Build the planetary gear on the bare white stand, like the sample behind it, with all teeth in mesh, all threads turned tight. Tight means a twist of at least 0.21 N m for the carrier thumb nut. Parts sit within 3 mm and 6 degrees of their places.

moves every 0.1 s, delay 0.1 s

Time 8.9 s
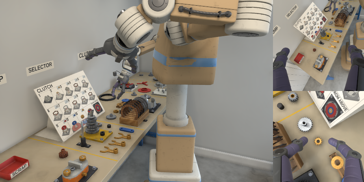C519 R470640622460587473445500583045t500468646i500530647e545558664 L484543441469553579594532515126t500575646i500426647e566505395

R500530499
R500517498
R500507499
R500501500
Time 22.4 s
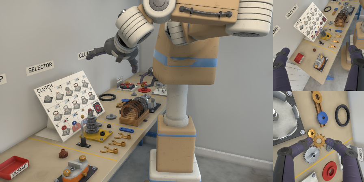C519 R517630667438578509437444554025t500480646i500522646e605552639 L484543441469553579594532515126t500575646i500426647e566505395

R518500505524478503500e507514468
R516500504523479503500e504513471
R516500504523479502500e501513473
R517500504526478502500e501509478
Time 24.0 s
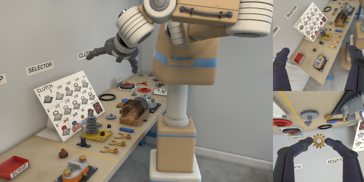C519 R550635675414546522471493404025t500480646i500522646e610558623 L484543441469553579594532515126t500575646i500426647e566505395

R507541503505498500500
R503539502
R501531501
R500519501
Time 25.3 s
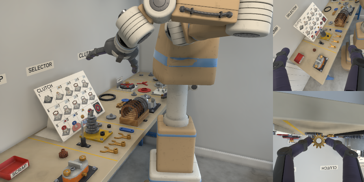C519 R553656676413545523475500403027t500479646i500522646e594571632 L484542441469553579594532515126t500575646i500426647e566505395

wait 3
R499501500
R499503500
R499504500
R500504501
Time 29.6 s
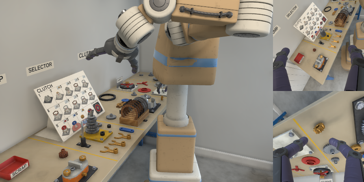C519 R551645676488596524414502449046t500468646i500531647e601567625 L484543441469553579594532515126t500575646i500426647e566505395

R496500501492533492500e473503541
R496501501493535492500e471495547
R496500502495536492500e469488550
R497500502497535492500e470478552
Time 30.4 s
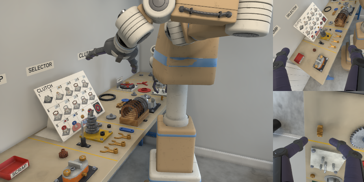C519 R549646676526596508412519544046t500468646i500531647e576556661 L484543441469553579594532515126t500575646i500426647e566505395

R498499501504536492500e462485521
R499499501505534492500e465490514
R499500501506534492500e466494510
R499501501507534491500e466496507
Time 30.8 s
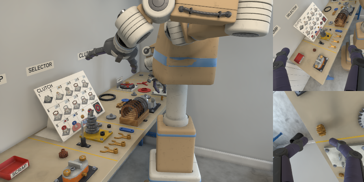C519 R549646677539592499448523583046t500468646i500531647e561551668 L484543441469553579594532515126t500575646i500426647e566505395

R500501501509533491500
R500501501510532490500
R500502500511531490500
R500503501512531491500
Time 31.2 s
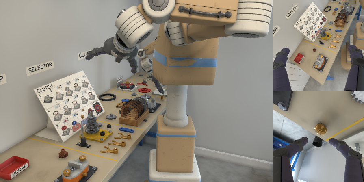C519 R549647677549587490496514599046t500468646i500531647e548552668 L484542441469553579594532515126t500575646i500426647e566505395

R500507500511525493500
R500512500508518495500
R501512500505510497500
R501509500
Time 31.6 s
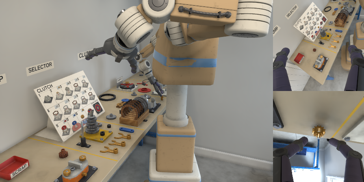C519 R548651677553584486525501597046t500468646i500531647e540556664 L484543441469554579594532515126t500575646i500426647e566505395

R501505500
hold
hold
hold
hold
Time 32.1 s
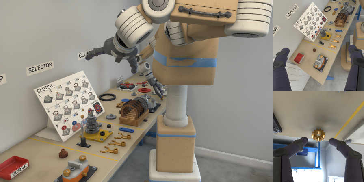C519 R548653677553584486525501597046t500468646i500531647e539558663 L484543441469553579594532515126t500575646i500426647e566505395

hold
R502499499
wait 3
R501501500
R501503500
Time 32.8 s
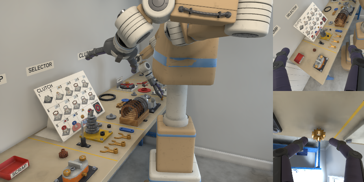C519 R549653677553584486525501597046t500468646i500531647e539558663 L484543441469553579594532515126t500575646i500426647e566505395

R502507500501501500500
R502510500t500505500i500495500
R501509499
R501505500t500505500i500495500
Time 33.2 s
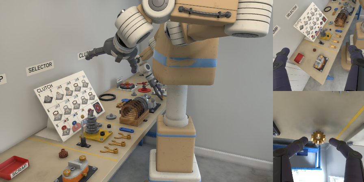C519 R549657677553584486526500597043t500471646i500530647e536560661 L484543441469553579594532515126t500575646i500426647e566505395

R501502500t500505500i500495500
Rt500505500i500495500
Rt500505500i500495500
Rt500505500i500495500
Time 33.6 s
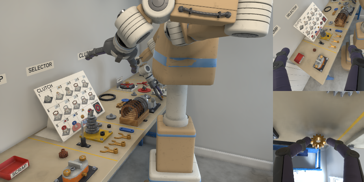C519 R549658677553584486526500597031t500477646i500524647e536561660 L484543441469553579594532515126t500575646i500426647e566505395

R501499500500501500500t500503499i500496499
Rt500509497i500487496
Rt500514494i500478491
Rt500516494i500475490
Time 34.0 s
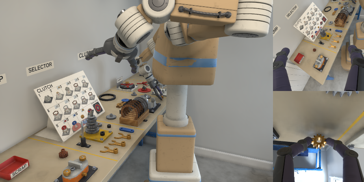C519 R549658677552584486526500596027t500479646i500523647e535561660 L484543441469553579594532515126t500575646i500426647e566505395

Rt500517494
Rt500516494
R501498500
R501495500
R501490500
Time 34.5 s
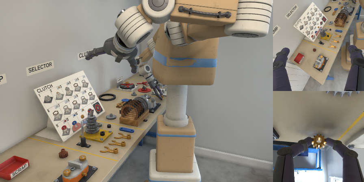C519 R549658677553584486527500596025t500480646i500522646e536561661 L484543441469553579594532515126t500575646i500426647e566505395

R501481501500499501500e517482516
R502474503500498504500
R505470508500494509500
R506470512500491514500
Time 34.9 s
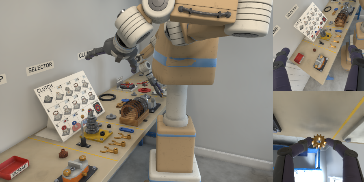C519 R549651677551585487525500597025t500480646i500522646e543554666 L484543441469553579594532515126t500575646i500426647e566505395

R504479510499492513500e529458516
R501488506500495510500e518473508
R501494506501497507500e513482504
R502494507501496507500e510482504
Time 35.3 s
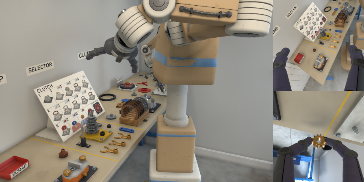C519 R550643682536593493514502599025t500480646i500522646e557535674 L484542441469553579594532515126t500575646i500426647e566505395

R502494507501496507500e510481503
R503494506502496507500e509482503
R501497505502496509500e526499497
R502496509504495511500e548516488
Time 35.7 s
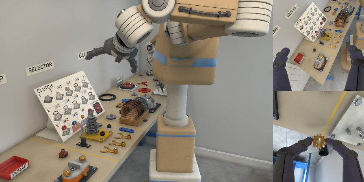C519 R550641685526596497507502600025t500480646i500522646e563530674 L484543441469553579594532515126t500575646i500426647e566505395

R506494515507495512500e558518481
R507493518510495514500e557517475
R506494521513497517500e557519467
R506495523515500518500e555522460
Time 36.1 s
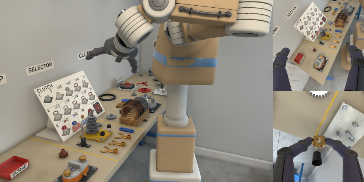C519 R551639691507599508501492600025t500480646i500522646e587538664 L484542441469553579594532515126t500575646i500426647e566505395

R506497524517504517500e546527455
R504498523518508516500e536532452
R502499520517512515500e524536451
R501500518516515515500e514540450
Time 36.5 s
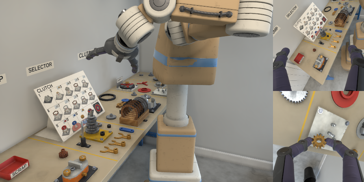C519 R554638702486594532513469594025t500480646i500522646e602550645 L484542441469553579594532515126t500575646i500426647e566505395

R500501516515518514500e504542450
R500501513514520514500e496540454
R499501511512520514500e493531463
R498502509510520514500
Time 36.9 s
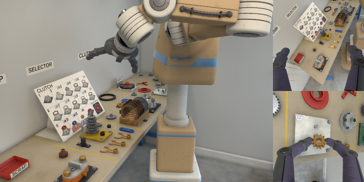C519 R555638709480581555544457579025t500480646i500522646e602565627 L484543441469553579594532515126t500575646i500426647e566505395

R498502508510520515500
R497501507510520515500
R497501506509521516500
R497502504509520517500
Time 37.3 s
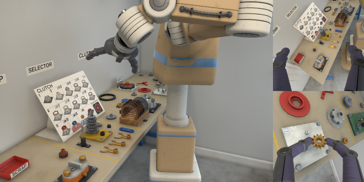C519 R555638713484569571573460556025t500480646i500522646e596575616 L484542441469553579594532515126t500575646i500426647e566505395

R498502502508520518500
R498502501506519519500
R498502501505518520500
R498504500503516519500
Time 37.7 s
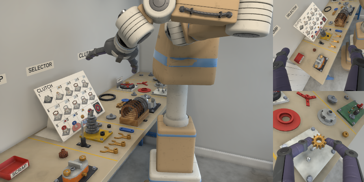C519 R555639714488558580592475532025t500480646i500522646e589581610 L484543441469553579594532515126t500575646i500426647e566505395

R499507500501513517500
R499508501499508512500
R500509501499504506500
R500507501
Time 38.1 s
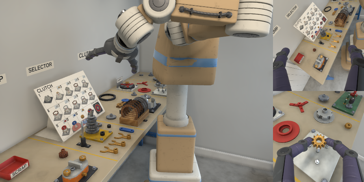C519 R555642714490554583599499513025t500480646i500522646e582585607 L484543441469553579594532515126t500575646i500426647e566505395

hold
hold
hold
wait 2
R499500501
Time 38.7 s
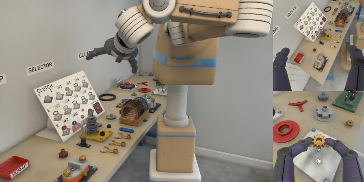C519 R555643714490554583599500512025t500480646i500522646e581585607 L484543441469553579594532515126t500575646i500426647e566505395

hold
R499500501
hold
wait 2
R501501500
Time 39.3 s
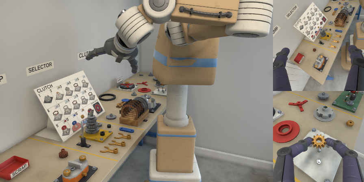C519 R554643714490554583599500512025t500480646i500522646e581585607 L484543441469553579594532515126t500575646i500426647e566505395

R501502500
R502503500
R502504500
R501505501
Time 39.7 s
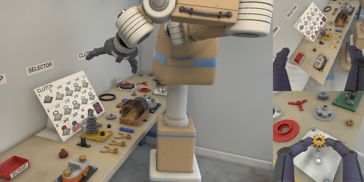C519 R555645714490554583599500512025t500480646i500522646e581585607 L484543441469553579594532515126t500575646i500426647e566505395

R500505501
R500505501
R500505500
R500505500
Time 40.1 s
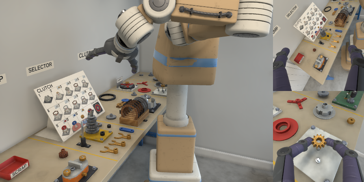C519 R555647714490554583599500512025t500480646i500522646e580586608 L484543441469553579594532515126t500575646i500426647e566505395

R500505500
R500505501
R500505501
R500505501
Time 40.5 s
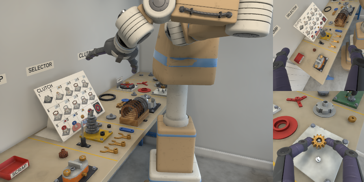C519 R555650714490554583599500512025t500480646i500522646e578586608 L484543441469553579594532515126t500575646i500426647e566505395

R500505501
R500505500
R500504500
R500504500
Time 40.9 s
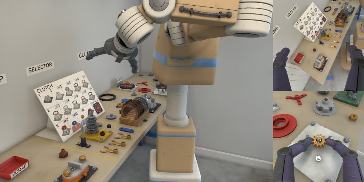C519 R555652714490554583599500512025t500480646i500522646e577586609 L484543441469553579594532515126t500575646i500426647e566505395

R500505500
R500505501
R500505501
R500505501
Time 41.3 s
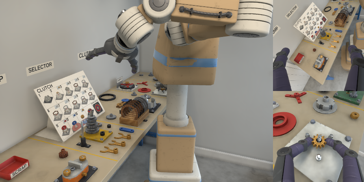C519 R555654714490554583599500512025t500480646i500522646e576587610 L484543441469553579594532515126t500575646i500426647e566505395

R500505500
R500504500
R500504500
R500503500
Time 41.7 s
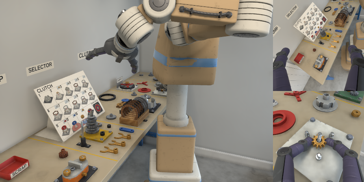C519 R555656714490554583599500512025t500480646i500522646e575587611 L484543441469553579594532515126t500575646i500426647e566505395

R500502500
R500502500
R500502500
hold
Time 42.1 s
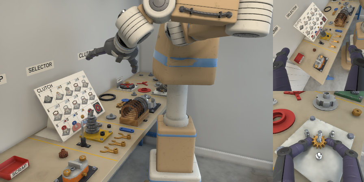C519 R555657714490554584599500512025t500480645i500522646e575587612 L484543441469553579594532515126t500575646i500426647e566505395

hold
Rt500512496i500480493
Rt500505499i500492498
Rt500499500i500501500
Rt500497500i500503500
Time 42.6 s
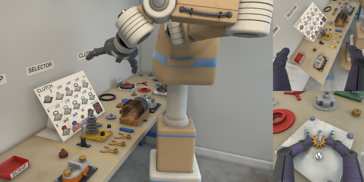C519 R555657714490554584599500512027t500479646i500523647e575587612 L484543441469553579594532515126t500575646i500426647e566505395

Rt500495500i500504500
Rt500492500i500505500
Rt500491500i500506500
Rt500492501i500506500
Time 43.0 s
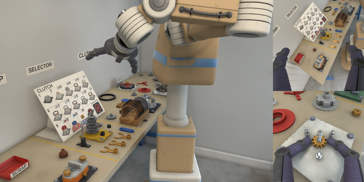C519 R555657714490554584599500512038t500473645i500527646e575587612 L484543441469553579594532515126t500575646i500426647e566505395

Rt500494501
R500496501
R500488501t500501500i500497500e509497497
R501474501t500509498i500487497
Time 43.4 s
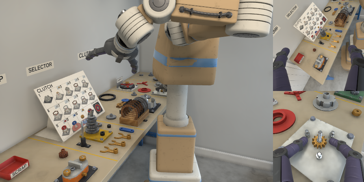C519 R555655714490554583599500512046t500468646i500531646e576587611 L484543441469553579594532515126t500575646i500426647e566505395

R501462501t500513497i500482496
R499449498499498500500t500507498i500489497
R495443494498495499500t500496501i500505501
R488450485494487495500t500488502i500516503
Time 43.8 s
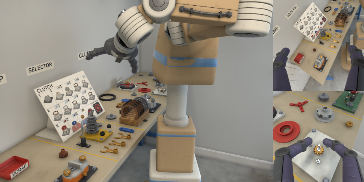C519 R554635713488556582599499515024t500477644i500518643e586583605 L484543441469553579594532515126t500575646i500426647e566505395

R481461477491479492500t500488502i500516503e541475506
R478474472489474490500e541470518
R477483470487471488500e535468529
R475490469486470488500e523472537
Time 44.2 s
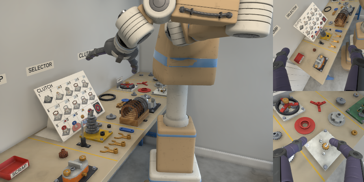C519 R545623701471570566587490548050t500466646i500533646e601572610 L484543441469553579594532515126t500575646i500426647e566505395

R474494467486469489500e509481539
R474495467486468490500i500501500e501486541
R474496468487469491500
R472497466487469492500
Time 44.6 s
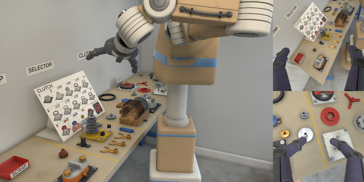C519 R534621686460584537556490582051t500465646i500534646e603565626 L484543441469553579594532515126t500575646i500426647e566505395

R471498464487469494500e492477549
R471498463488469496500e488480544
R471498463489470497500e482486538
R469499461491472499500e480485536
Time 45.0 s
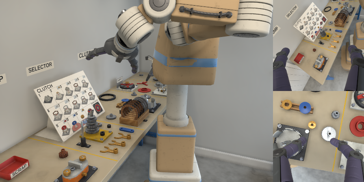C519 R522620670457590505515501599052t500465646i500534646e599557644 L484542441469553579594532515126t500575646i500426647e566505395

R466499458492472501500e477487533
R464499454493473502500
R463499453495475503500
R462499452498477504500e466503520
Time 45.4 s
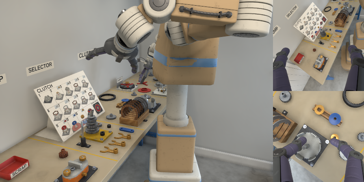C519 R507620651459589482477509597052t500465646i500534646e588555655 L484543441469553579594532515126t500575646i500426647e566505395

R462499450500480504500e463504518
R462499450501484504500
R461499448502487504500
R461499447503490504500
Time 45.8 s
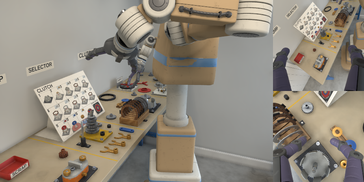C519 R491620629460588474453505588052t500465646i500534646e570559661 L484543441469554579594532515126t500575646i500426647e566505395

R460499446503492503500e440521496
R461500448501495502500e438517491
R461502448500497501500e438516484
R462504449e441517474
